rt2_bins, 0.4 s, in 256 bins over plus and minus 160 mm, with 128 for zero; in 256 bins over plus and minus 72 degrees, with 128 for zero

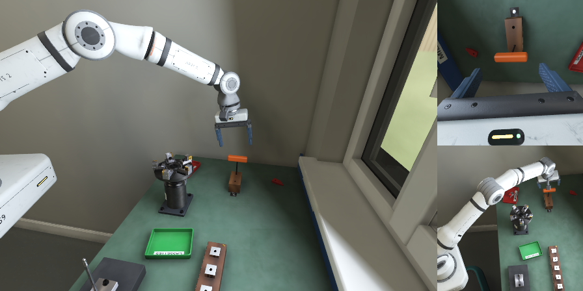R 778 236 186, 20 6 -98, -94 30 -17, 98. Base. Camera 624 -466 514, 12 89 -43, 99 -12 2

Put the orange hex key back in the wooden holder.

0 113 123 160 137 102 127 27 128 128 128
